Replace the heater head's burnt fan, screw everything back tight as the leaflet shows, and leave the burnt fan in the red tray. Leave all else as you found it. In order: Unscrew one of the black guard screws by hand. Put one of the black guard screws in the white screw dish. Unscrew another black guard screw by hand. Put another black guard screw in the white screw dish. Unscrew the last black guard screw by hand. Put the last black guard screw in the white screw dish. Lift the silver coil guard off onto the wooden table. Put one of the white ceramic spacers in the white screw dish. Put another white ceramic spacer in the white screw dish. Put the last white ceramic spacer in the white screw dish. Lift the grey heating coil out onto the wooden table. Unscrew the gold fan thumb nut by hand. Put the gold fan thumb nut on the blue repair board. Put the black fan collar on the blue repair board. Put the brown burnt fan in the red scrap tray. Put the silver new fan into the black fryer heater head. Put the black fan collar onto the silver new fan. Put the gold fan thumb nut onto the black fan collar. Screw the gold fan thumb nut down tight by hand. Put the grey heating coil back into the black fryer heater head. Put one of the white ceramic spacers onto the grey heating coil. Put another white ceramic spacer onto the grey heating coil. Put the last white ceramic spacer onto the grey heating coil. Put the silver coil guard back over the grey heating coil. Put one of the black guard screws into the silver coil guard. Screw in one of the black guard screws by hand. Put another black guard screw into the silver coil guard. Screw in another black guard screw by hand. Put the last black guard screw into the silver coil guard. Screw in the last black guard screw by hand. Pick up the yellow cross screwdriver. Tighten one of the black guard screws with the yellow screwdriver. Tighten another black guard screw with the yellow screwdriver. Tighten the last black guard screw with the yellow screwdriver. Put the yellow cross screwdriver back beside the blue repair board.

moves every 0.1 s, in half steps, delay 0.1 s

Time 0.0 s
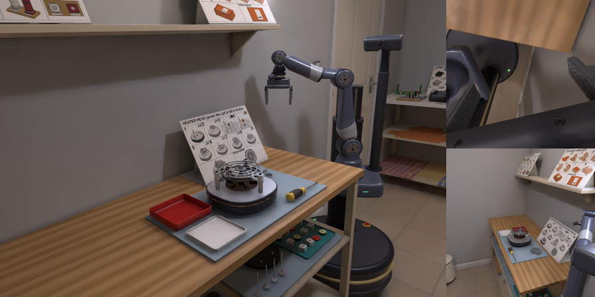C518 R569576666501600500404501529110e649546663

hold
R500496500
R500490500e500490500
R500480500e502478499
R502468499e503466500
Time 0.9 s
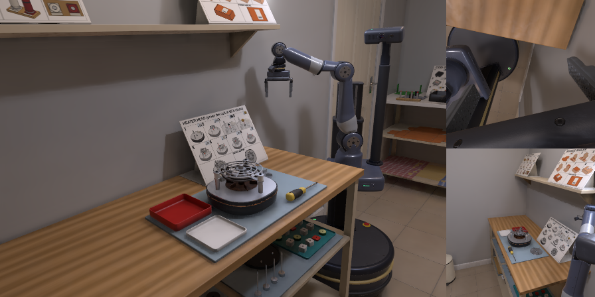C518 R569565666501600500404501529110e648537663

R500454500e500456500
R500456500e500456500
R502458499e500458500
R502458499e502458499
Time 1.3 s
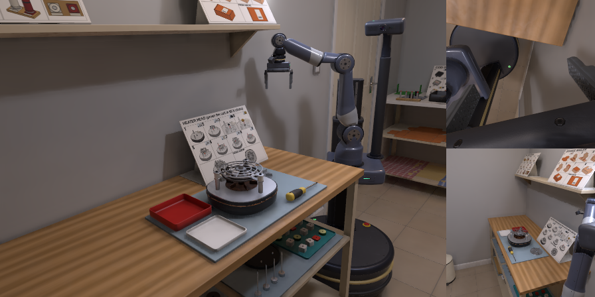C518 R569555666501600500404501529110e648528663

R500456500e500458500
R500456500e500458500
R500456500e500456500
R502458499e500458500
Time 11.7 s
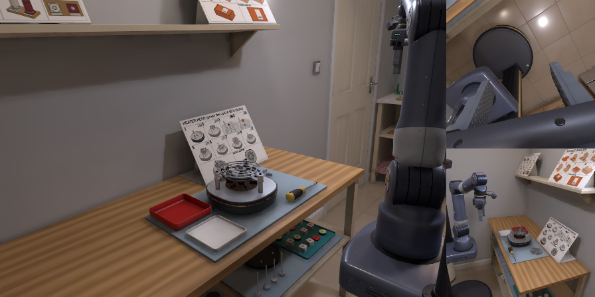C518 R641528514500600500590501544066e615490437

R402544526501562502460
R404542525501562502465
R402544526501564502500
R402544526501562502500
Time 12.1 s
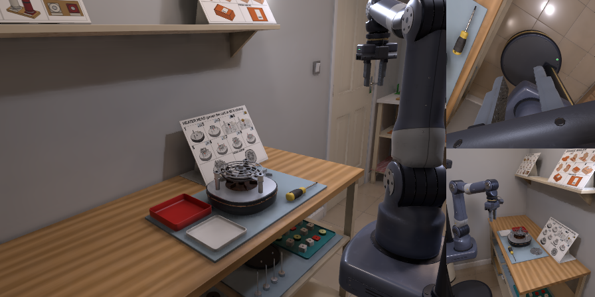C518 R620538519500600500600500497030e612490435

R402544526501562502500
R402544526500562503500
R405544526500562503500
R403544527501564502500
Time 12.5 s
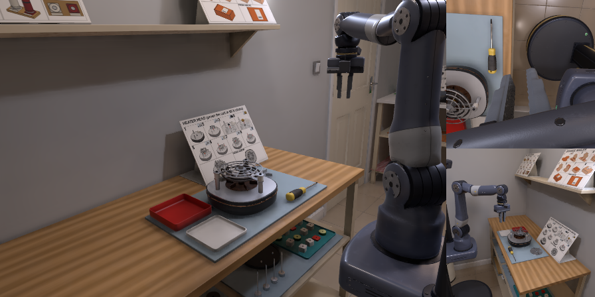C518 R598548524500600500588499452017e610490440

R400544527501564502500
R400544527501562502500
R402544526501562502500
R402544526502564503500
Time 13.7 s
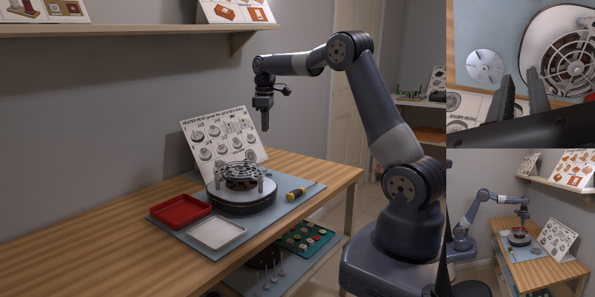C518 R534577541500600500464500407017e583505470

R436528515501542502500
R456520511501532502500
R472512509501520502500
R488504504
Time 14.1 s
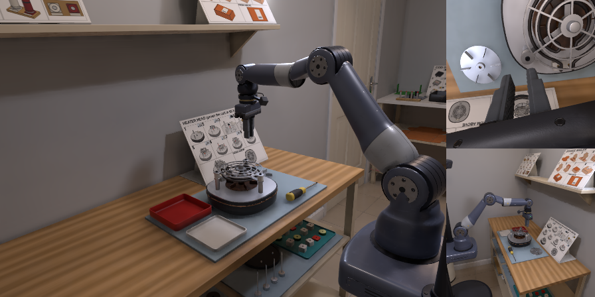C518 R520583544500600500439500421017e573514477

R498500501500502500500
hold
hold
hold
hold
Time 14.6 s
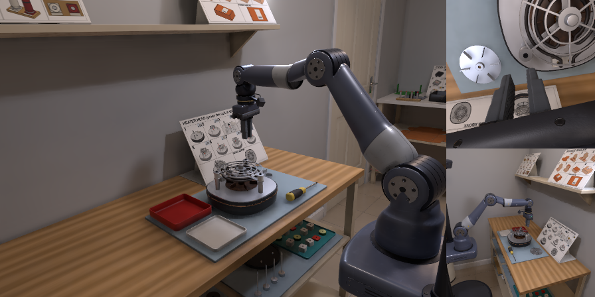C518 R519584544500600500437500422017e571516478

R503498498
R505496496
hold
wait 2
R502506499
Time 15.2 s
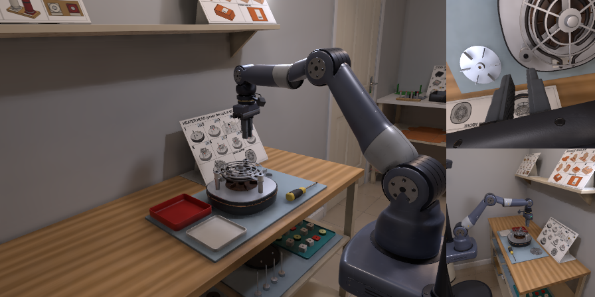C518 R520583544500600500437500422017e572515478

R499514498
R498526497
R496534495500498500500
R495538494
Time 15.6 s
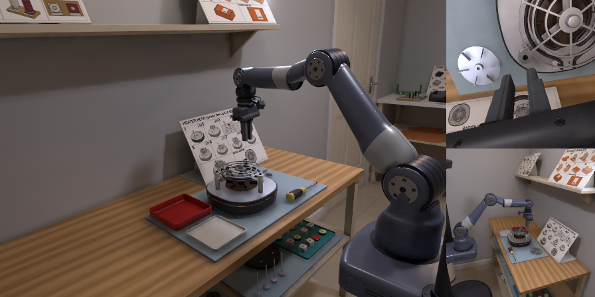C518 R519587544500600500437500422017e571516478

R496536495
R498526497
R498516497500498503500
R500506497
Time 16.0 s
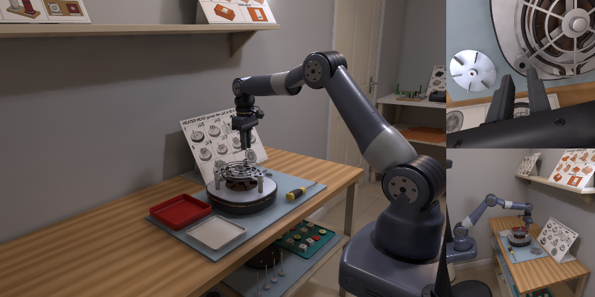C518 R518595543501600500438500422017e570517479

R502502499500500500500
hold
R502498499
hold
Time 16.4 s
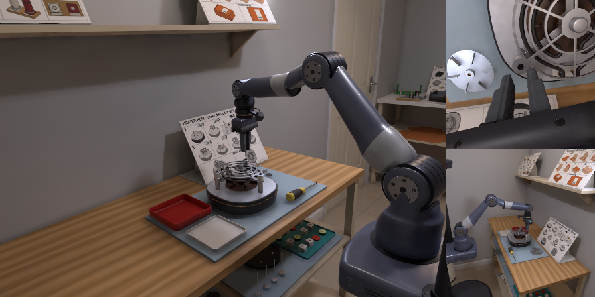C518 R518596543500600500438500421017e570518479

R502504499
R502510499
R502520499
R503526498
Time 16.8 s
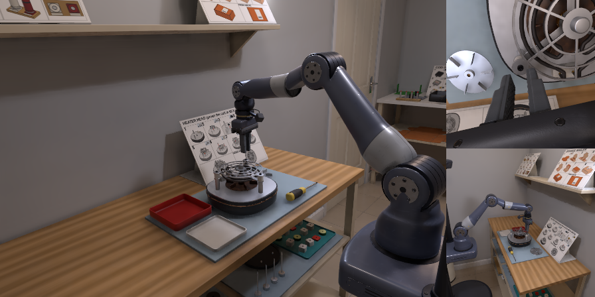C518 R518598543500600500438500421017e569518479

R503528498
R502526499
R502520499
R502510499
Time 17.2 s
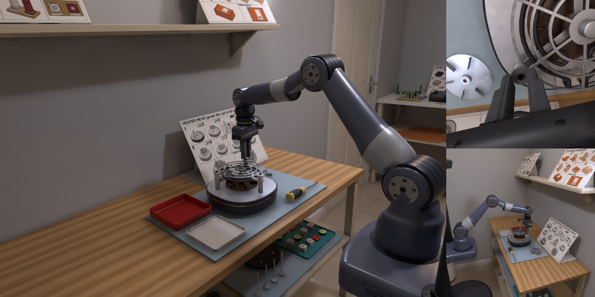C518 R518604543500600500438500421017e569519480

R502504499
R502500499
hold
hold
R502498499500500500482
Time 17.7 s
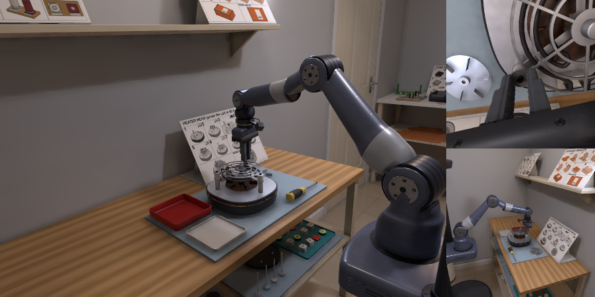C518 R518605543500600500438500421017e568520480

hold
hold
hold
hold
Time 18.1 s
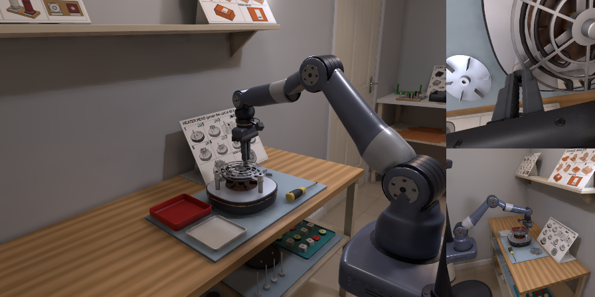C518 R518605543500600500438500421007e568520481

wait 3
R502498499500450500500
R502498499500400500500
R502498499500384500500
R500498497500382500500
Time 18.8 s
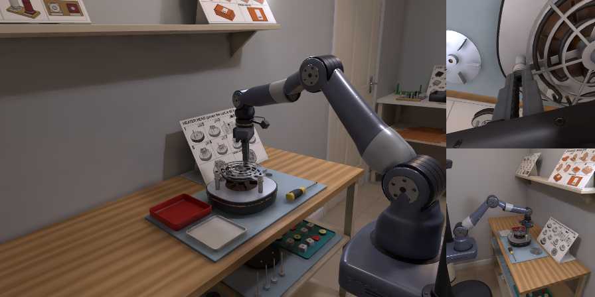C518 R518605543500600499481499402007e568520481

R500498497500382500500
R502498496500382500500
R502498496500382500500
R502498496500380500500
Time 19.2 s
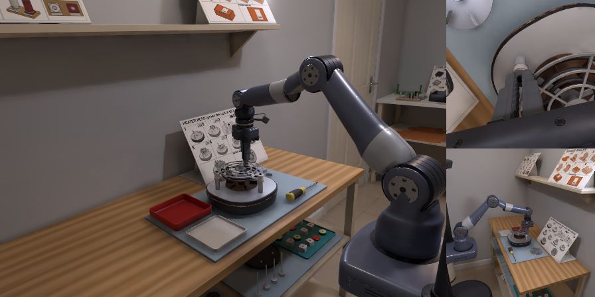C518 R518605543500600500565499424007e568520481

R502498496500382500500
R502498496500384500500
R502498496500382500500
R502498496502382499500
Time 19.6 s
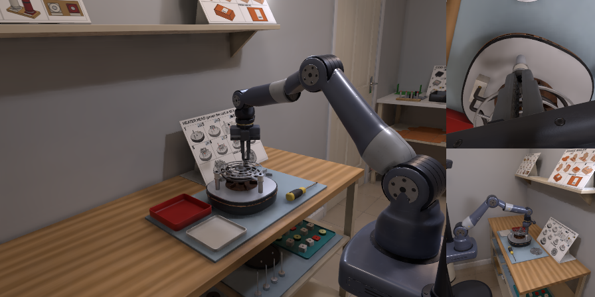C518 R518605543500600500600500503007e568520480

R502498496500382497500
R502498496500382497500
R502498496499382498500
R502498496499382498500
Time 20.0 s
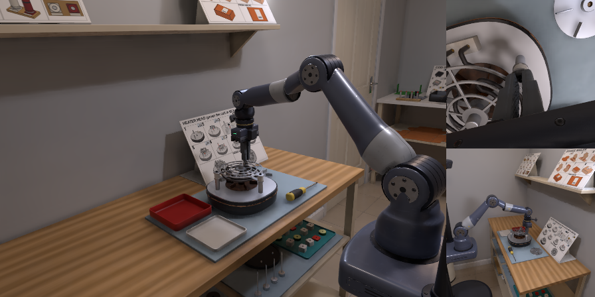C518 R518605543500600501560499580007e568519480

R504498495499382498500
R503498498500382500500
R503498498502382499500
R503498498502382499500
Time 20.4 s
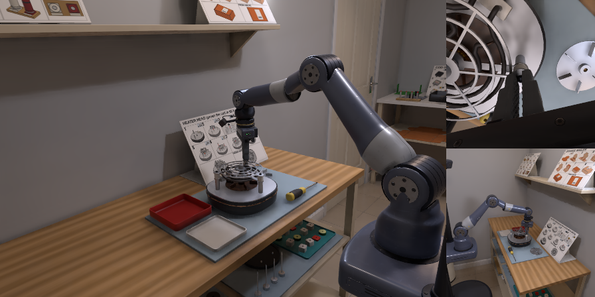C518 R518605543500600500475500597007e569519480

R503500498500382497500
R503500498500384497500
R503500498499382498500
R503500498499382498500
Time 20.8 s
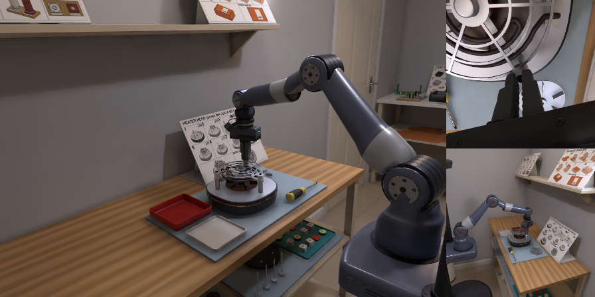C518 R518605543500600501409500540007e568519480

R503500498502382499500
R503500498502392499500
R503500498500432500500
R503500498499476498500
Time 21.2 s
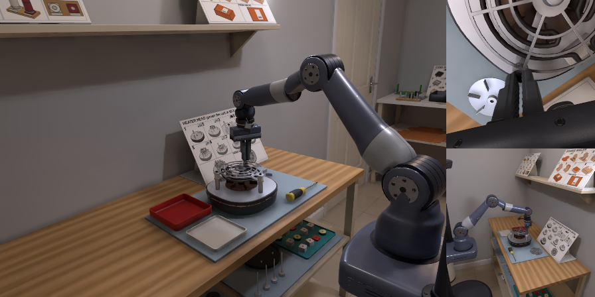C518 R518605543499600500408500461007e569519480

hold
hold
R503500498500502500510
R503500498500502500508
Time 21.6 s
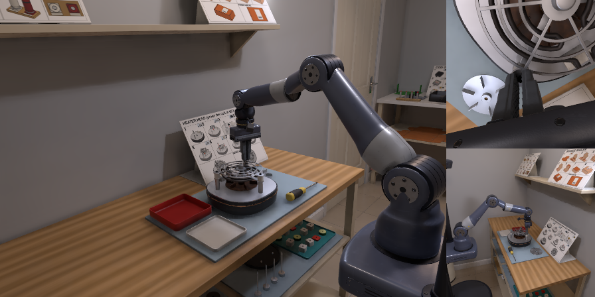C518 R518605543500600500410500456007e569519480

hold
hold
R500498500500508500500
R502498499500550500500
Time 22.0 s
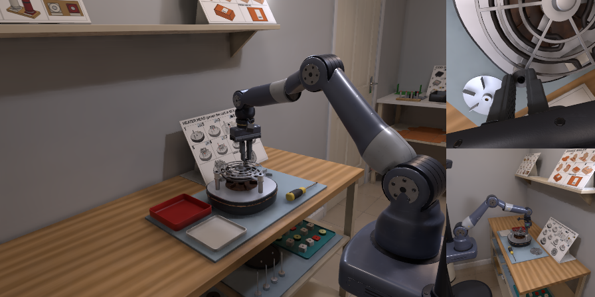C518 R518605543500600500409500458015e569519480

R502498499500594500500
R502498499500614503500
R502498499500618503500
R502498499500618500500
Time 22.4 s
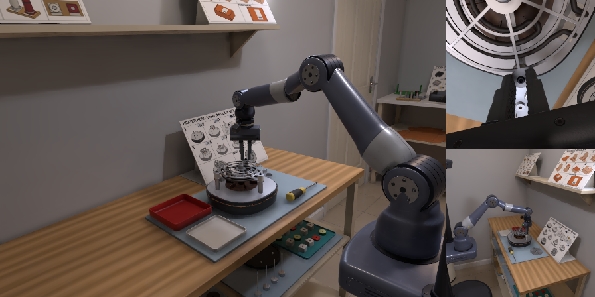C518 R518605543500600500403500525015e568519480

R502498499500620500500
R502498499498618501500
R504498499500618503500
R502498499500618500500
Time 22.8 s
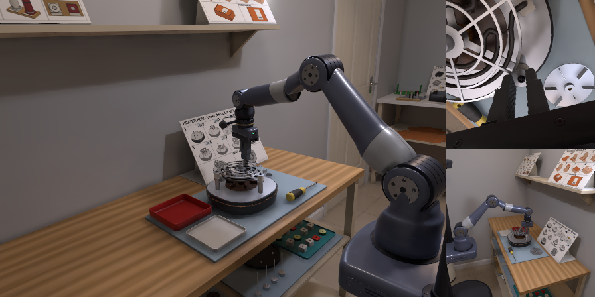C518 R518605543500600500460500591015e568520480

R502498499500618500500
R502498499498618501500
R503498498500618503500
R502498499500618500500
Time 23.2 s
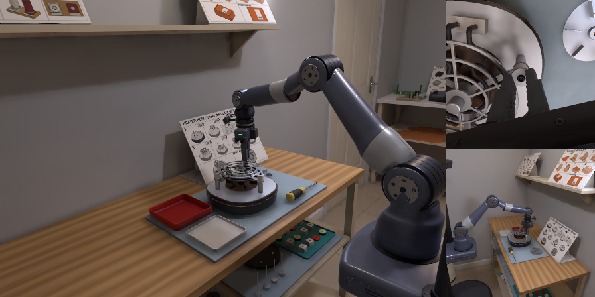C518 R518605543500600500547500588015e568520480

R502498499500616500500
R502500499500616503500
R503498498500618503500
R503498498498618501500
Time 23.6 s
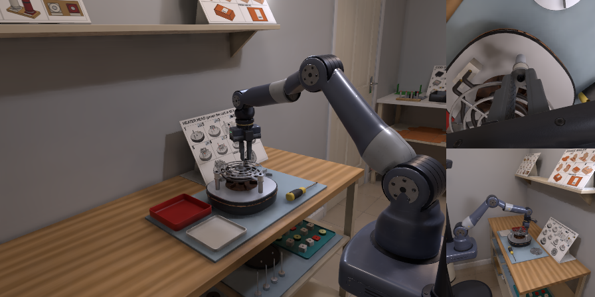C518 R518605543500600500598500519015e568520480

R502498499500616500500
R502498499500618500500
R502498499500618503500
R502498499500618503500
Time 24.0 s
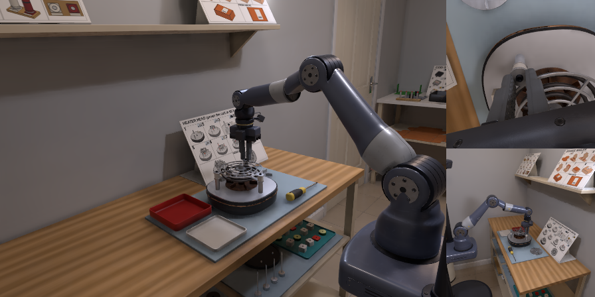C518 R518605543500600500576499435015e568520480

R502498499500618500500
R502498499500618500500
R502498499501618502500
R502498499500616503500
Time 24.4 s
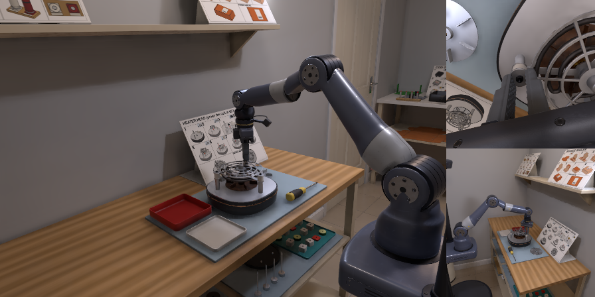C518 R518605543500600500496500400015e568520480

R502498499498610501485
R503498500500568500500
hold
R500498497500502500500
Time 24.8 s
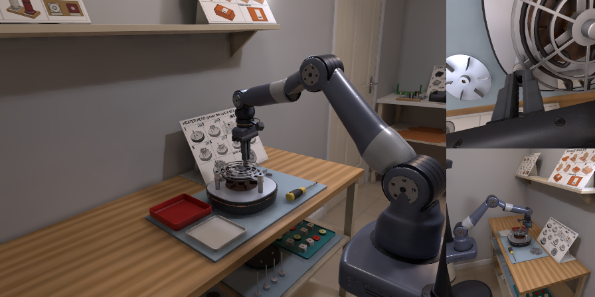C518 R518605543500600500438500422008e568520480

R500498497500492500500
R502498499500450500500
R502498499500406500500
R502498499500386500500
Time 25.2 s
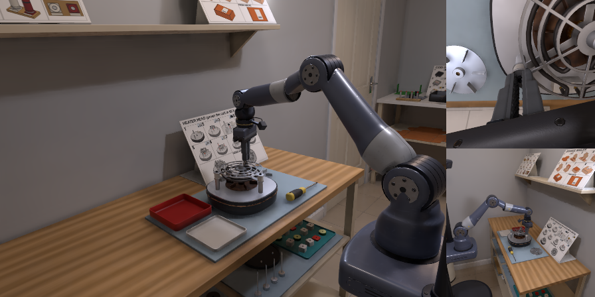C518 R518605543500600500460500408007e568520480

R500498497500384500500
R502498496502380499500
R502500496502382499500
R502500496499382498500
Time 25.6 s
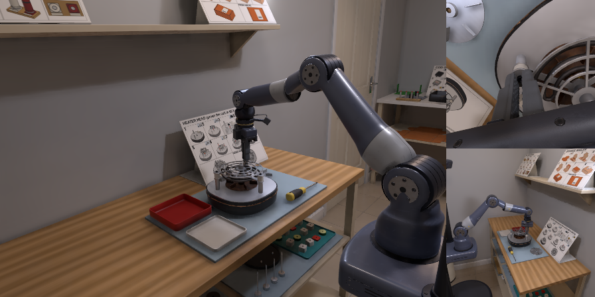C518 R518605543500600500546500411007e568519480

R502500496499382498500
R502500496499382498500
R502500496499382498500
R502500496499382498500
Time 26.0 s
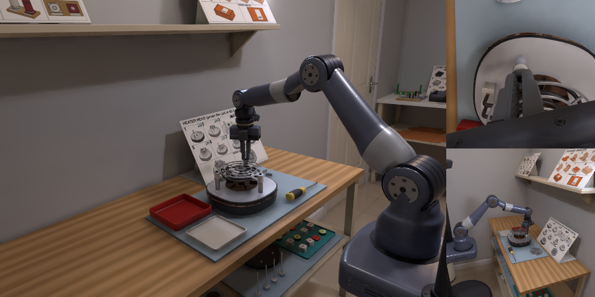C518 R518605543500600500598500480007e568519480

R502500496499382498500
R502500496499382498500
R502500496502382499500
R502500496502382499500
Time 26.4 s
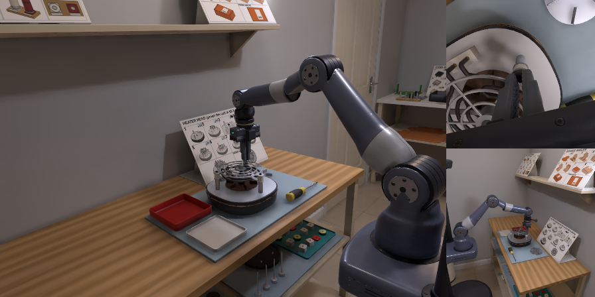C518 R518605543500600500576500565007e568520480

R503500498500382497500
R503500498500382497500
R503500498499382498500
R503500498499382498500
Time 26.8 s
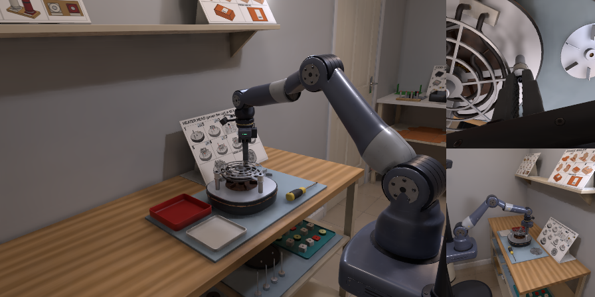C518 R518605543500600501497499600007e568519480

R503500498502384499500
R503500498502382499500
R503500498500382497500
R503500498500380497500
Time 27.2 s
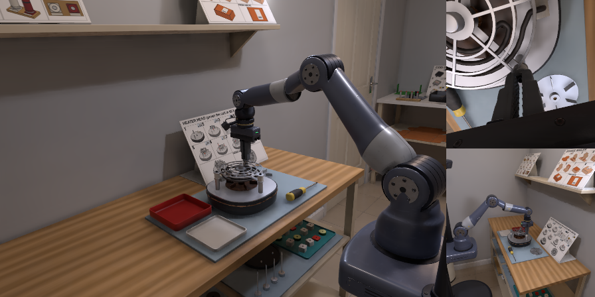C518 R518605543500600500420499560007e569519480

R503500498500382500500
R503500498500382500500
R503500498502392499500
R503500498502434499500
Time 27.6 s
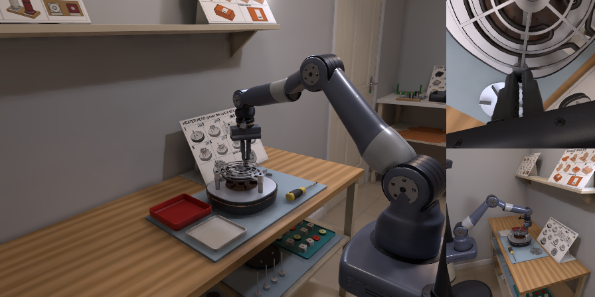C518 R518605543499600500403499476007e569519480

R502500499499476498500
hold
hold
R502500499500500500510
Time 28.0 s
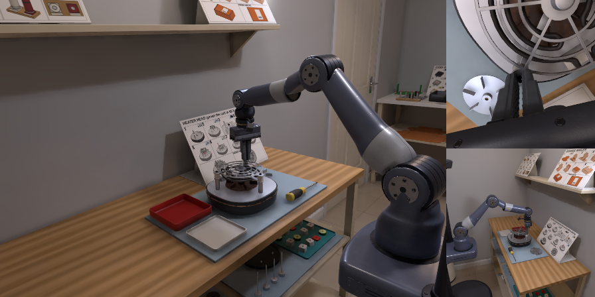C518 R518605543500600500410500457007e568520480

R502500499500500500508
hold
hold
R503498498501508502500
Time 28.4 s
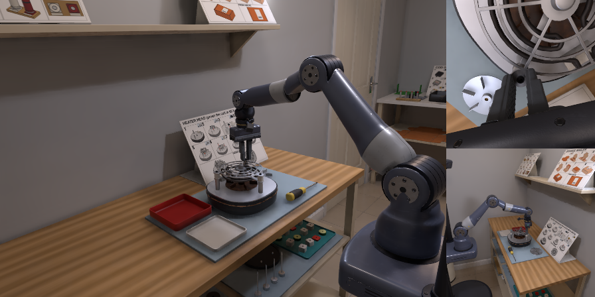C518 R518605543500600500410500457015e568520480

R503498498501550502500
R502498499498594501500
R500498500498614501500
R502498499500620500500
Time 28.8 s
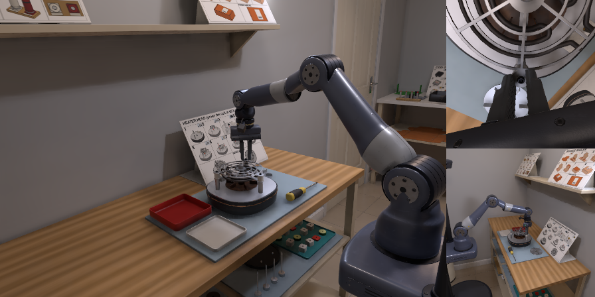C518 R518605543500600500400500503015e569519480

R502498499500618500500
R502498499501618502500
R502498499501618502500
R503498498498618501500
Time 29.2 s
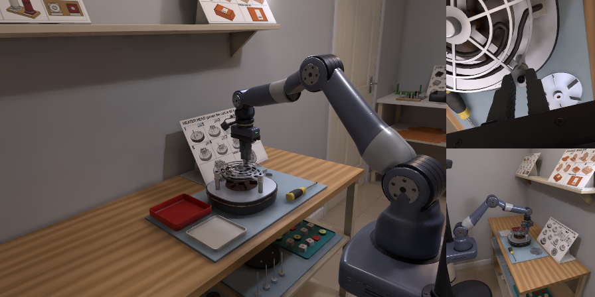C518 R518605543500600501441499580015e568519480

R504498499498618501500
R503498500498618501500
R502498499500618500500
R502500499500616500500
